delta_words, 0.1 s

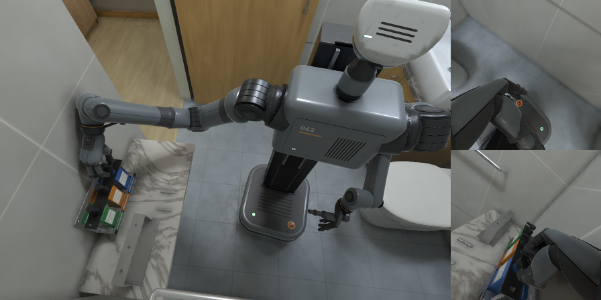R -421 708 324, -2 99 -11, -19 -11 -98, 23, tips 17 28 123, 25 67 124, 6 68 124, -14 43 56. L 387 1037 216, -76 64 11, -54 -72 43, 96, tips 17 13 122, 29 -106 123, 6 -107 125, -18 -107 121. Base. Camera 1700, -1 87 48, 100 2 0

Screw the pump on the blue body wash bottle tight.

R down 3 tipaway 0 close 15t503521493i499491497m500489496r500500500 L right 0 B500500500
